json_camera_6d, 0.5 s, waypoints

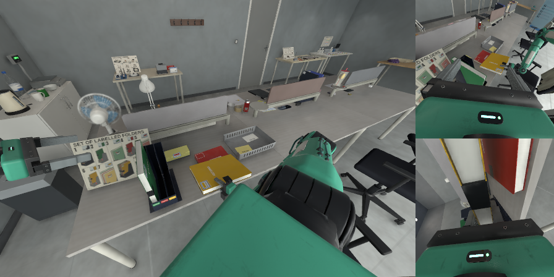R 50 244 770, -62 -30 73, 5 90 42, 28. L -368 25 393, 60 -18 78, 77 40 -50, 110. Base. Camera 791, 0 -77 -64
{"right": {"position": [0.050, 0.244, 0.770], "rotation": [0.783, -0.302, 0.543, 0.055, 0.904, 0.423], "gripper": 0.028}, "left": {"position": [-0.368, 0.025, 0.393], "rotation": [0.220, -0.900, -0.376, 0.767, 0.398, -0.503], "gripper": 0.110}, "base": [0.000, 0.000, 0.000]}

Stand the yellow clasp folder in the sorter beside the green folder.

{"right": {"position": [0.001, 0.195, 0.691], "rotation": [0.718, -0.057, 0.694, -0.283, 0.887, 0.365], "gripper": 0.018}, "left": {"position": [-0.368, 0.026, 0.392], "rotation": [0.220, -0.900, -0.376, 0.768, 0.397, -0.503], "gripper": 0.110}, "base": [0.000, 0.000, 0.000]}
